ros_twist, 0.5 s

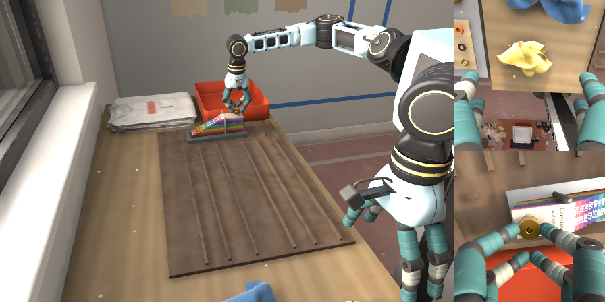R 400 -573 910, 1 0 -100, 99 -16 1, 20, tips 19 -18 131, 19 18 131, -19 7 127, -19 -7 127. L 418 258 1072, 0 0 -100, 0 -100 0, 112, tips 19 66 131, 19 -66 131, -19 -66 131, -19 66 131. Base. Camera 704 509 1434, -20 -82 -54, -97 25 -1

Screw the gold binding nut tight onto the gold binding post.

right_twist: {linear: {x: -0.021, y: 0.030, z: 0.000}, angular: {x: 0.01, y: 0.01, z: -2.06}}
right_gripper: {position: 0.006}
right_thumb: {thumb_x: 0.000, thumb_y: 0.000, thumb_z: 0.000}
right_index: {index_x: 0.000, index_y: 0.000, index_z: 0.000}
right_middle: {middle_x: 0.000, middle_y: 0.000, middle_z: 0.000}
right_ring: {ring_x: 0.000, ring_y: 0.000, ring_z: 0.000}
left_twist: {linear: {x: 0.000, y: 0.000, z: 0.000}, angular: {x: 0.00, y: 0.00, z: 0.00}}
left_gripper: {position: 0.112}
left_thumb: {thumb_x: 0.000, thumb_y: 0.000, thumb_z: 0.000}
left_index: {index_x: 0.000, index_y: 0.000, index_z: 0.000}
left_middle: {middle_x: 0.000, middle_y: 0.000, middle_z: 0.000}
left_ring: {ring_x: 0.000, ring_y: 0.000, ring_z: 0.000}
cmd_vel: {linear: {x: 0.000, y: 0.000}, angular: {z: 0.000}}
